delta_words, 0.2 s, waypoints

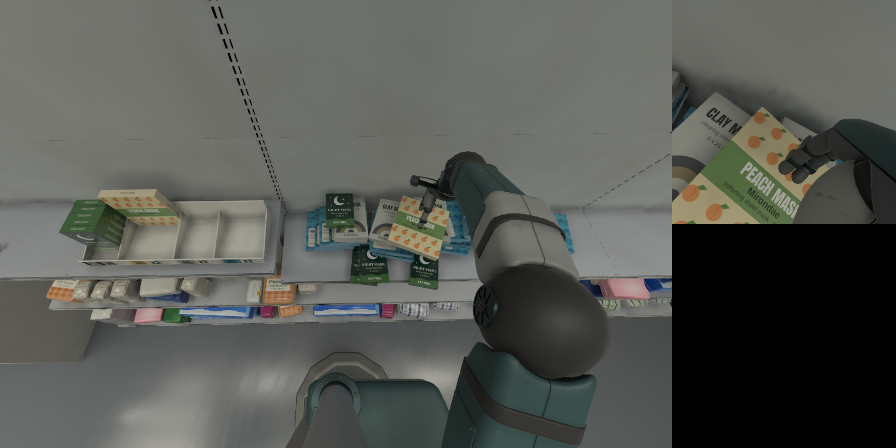R 253 649 373, -19 91 -36, 34 41 85, 77, tips 15 2 124, 21 93 126, 4 95 125. Base. Head 90 62. Camera 890, 0 88 47, 100 0 0

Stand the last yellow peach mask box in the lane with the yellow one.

R left 2 up 7 near 22 tipaway 1 ccw 16 tipright 4 close 20t500512500i500491500m500488501 B500500500 E499500
